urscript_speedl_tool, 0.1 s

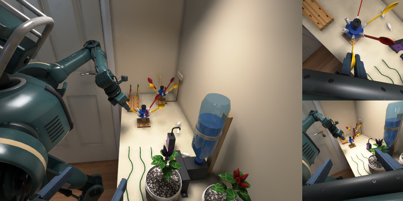R -104 301 179, 21 24 95, 98 -2 -21, 110. L -109 451 663, 37 88 31, 65 0 -76, 9. Base. Camera 619, 2 52 85, 100 -4 0

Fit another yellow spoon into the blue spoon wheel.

speedl(in_tool([0.000, 0.000, 0.000, 0.00, 0.00, 0.00]), a=5) # right
rq_move(0) # right
speedl(in_tool([0.028, 0.000, 0.020, 0.16, -0.11, 0.09]), a=5) # left
rq_move(240) # left
set_base([0.000, 0.000, 0.00])
